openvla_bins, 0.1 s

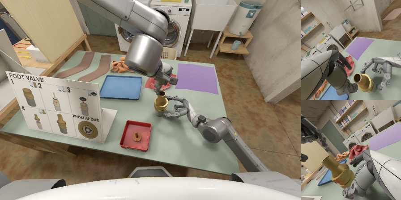R 87 33 603, -92 1 38, 23 -78 58, 81, tips 11 6 134, 25 104 137, 7 102 135, -11 44 65. L 51 -53 502, 0 59 81, -50 70 -51, 31, tips 13 -18 134, 16 -83 135, 7 -47 74, -11 -45 65. Camera 592, 0 -59 -80

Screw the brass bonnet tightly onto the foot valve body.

139 125 120 128 128 128 248 128 126 128 128 128 128 128 130 128 128 128 129 123 129 118 128 128 128 108 127 130 127 128 125 128 128 128 129 128 128 130
